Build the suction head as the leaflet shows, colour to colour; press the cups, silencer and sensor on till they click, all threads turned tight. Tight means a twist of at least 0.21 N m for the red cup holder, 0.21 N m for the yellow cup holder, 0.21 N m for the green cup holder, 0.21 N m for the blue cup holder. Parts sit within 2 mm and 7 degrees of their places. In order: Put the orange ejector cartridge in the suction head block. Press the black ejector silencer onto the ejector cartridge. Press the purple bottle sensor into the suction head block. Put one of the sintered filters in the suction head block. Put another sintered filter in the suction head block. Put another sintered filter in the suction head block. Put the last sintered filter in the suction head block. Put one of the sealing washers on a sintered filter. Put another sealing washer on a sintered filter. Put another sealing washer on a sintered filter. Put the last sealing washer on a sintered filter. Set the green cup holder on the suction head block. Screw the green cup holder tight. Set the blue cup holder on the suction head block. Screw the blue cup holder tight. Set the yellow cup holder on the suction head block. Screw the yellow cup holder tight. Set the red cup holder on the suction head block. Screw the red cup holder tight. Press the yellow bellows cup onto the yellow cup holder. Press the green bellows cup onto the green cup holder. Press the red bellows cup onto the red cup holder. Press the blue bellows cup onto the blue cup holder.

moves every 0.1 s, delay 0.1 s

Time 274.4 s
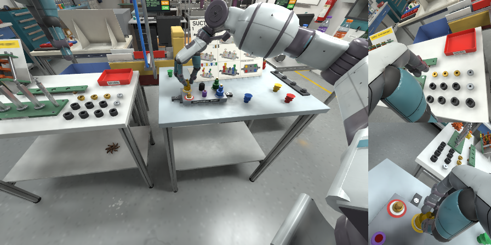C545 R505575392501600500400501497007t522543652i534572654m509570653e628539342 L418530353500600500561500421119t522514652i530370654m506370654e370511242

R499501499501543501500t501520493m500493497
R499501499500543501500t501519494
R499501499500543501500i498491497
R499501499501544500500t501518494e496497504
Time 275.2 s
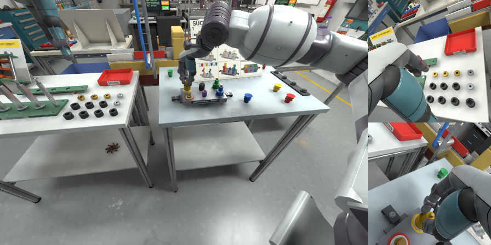C545 R505575391500600500465500593007t521544652i534572654m508570654e625538344 L418530353500600500561500421119t522514652i530370654m506370654e370511243

R498501500500546499500
R498501500501532498500
Rt503519494i498491497m499492497
R499500500500504499500t504520493m499491496
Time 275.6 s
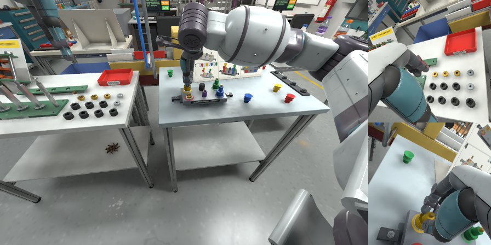C545 R505576391500600500517500598007t520543652i534571654m509571654e613539351 L418530353500600500561500421119t522514652i530370654m506370654e371511242

hold
Rt504518494
R500500501500499499500t502510497i498495498m500495498
R500500501500498500500t500502500i500499500m500499500
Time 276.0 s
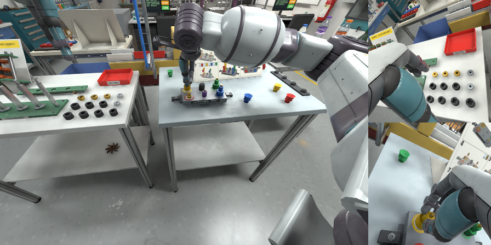C545 R504576391500600500519500598007t520544652i534571654m508571654e613539352 L418530353500600500561500421119t522514652i530370654m506370654e370511242

R500501500500497500500t500499500i500501500m500501500
R500501500500497500500
R500501500500495500500i500501500m500502500
R500501501500492500500t500499500i500501500
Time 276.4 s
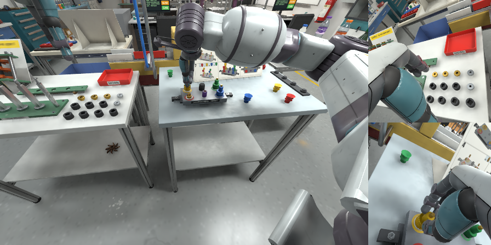C545 R504576391500600500515500599010t520542652i535573654m508572654e614539351 L418530353500600500561500421119t522514652i530370654m506370654e370511242

R500500500499485500500t500496500i500504500m500505500
R500500500499473500500i500505500m500505500
R501500500500462500500i500503500
R502500501500454501500t501500500i500502500m500502500
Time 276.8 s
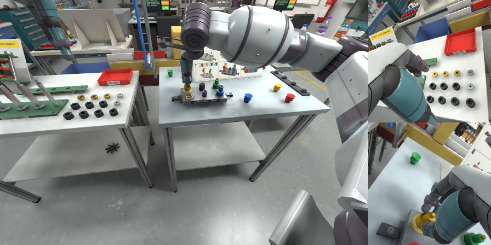C545 R504576391501600500487501599018t519538652i535577654m508577654e622539346 L418530353500600500561500421119t522514652i530370654m506370654e371511242

R502499501499451501500t501500500i499501500
R502499501499453502500i499502500m501501500
R501500501499456502500t501499501
R501500502499457502500
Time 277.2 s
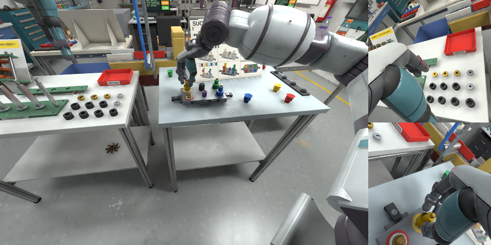C545 R504576391502600500430501572020t520538652i534578654m509579654e631538339 L418530353500600500561500421119t522514652i530370654m506370654e370511242

R500500502499457501500e500498501
R500500502499457501500
R499499501499457501500
R500500501499456501500
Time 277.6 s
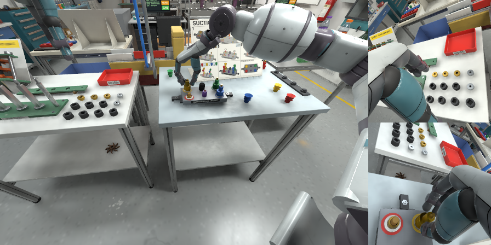C545 R505575392501600501402501521022t521537653i534579654m509579654e629538340 L418529353500600500561500421119t522514652i530370654m506370654e370511242

R500500501499453500500
R499501501498449499500e461505527
R498500501498446499500
R498500501499446499500
